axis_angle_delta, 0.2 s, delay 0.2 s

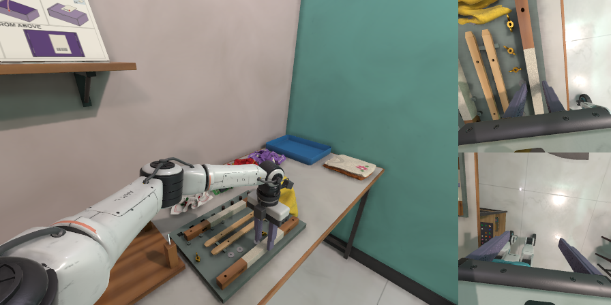R 416 -145 416, 0 0 -100, 0 -100 0, 128. L 564 385 55, 0 0 -100, 0 -100 0, 40. Base. Head 49 24. Camera 131 69 613, 60 69 -41, 75 -66 0

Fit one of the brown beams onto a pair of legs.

left position: 0.0 0.0 -1.2; rotation: -0.11 -0.99 0.10 0.1
base: 0.0 0.0 0.0
